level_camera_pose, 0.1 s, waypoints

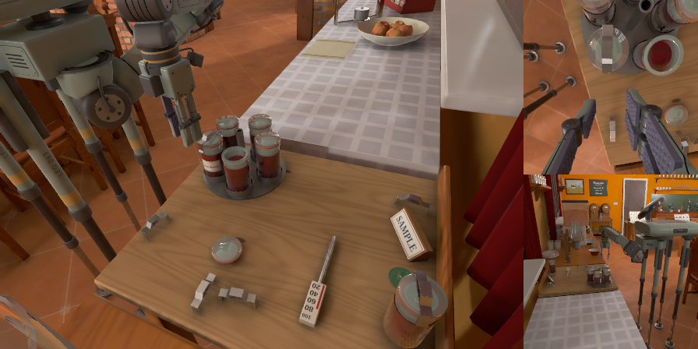R -186 328 527, 0 100 0, 80 0 -60, 36. Base. Camera 504, -5 66 75, 100 7 0
R453582382500600500580500440036 B500500500

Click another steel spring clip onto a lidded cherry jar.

R448590372500600500579500439036 B499500500
